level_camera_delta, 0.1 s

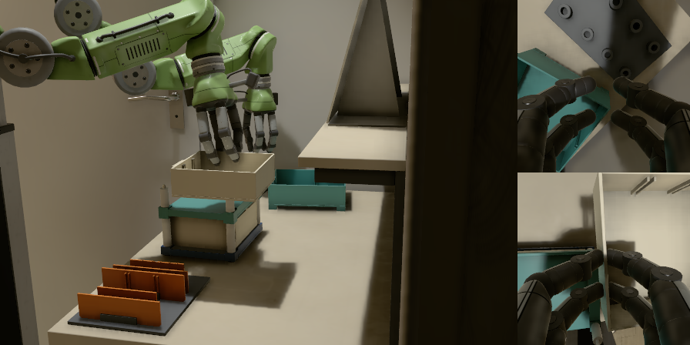R -63 244 1076, 18 95 -23, -27 -18 -95, 0, tips 18 -6 146, 18 7 146, -18 7 146, -18 -6 146. L -3 319 1505, 0 100 0, -40 0 92, 15, tips 19 16 147, 18 -15 146, -18 -15 146, -18 15 146. Base. Camera 447, -1 25 97, 100 2 0

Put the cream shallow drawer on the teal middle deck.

R483475548498502501500t500525484i500464474m500465475r500534476 L500500500500500500501t500500500i500500500m500500500r500500500 B500500500
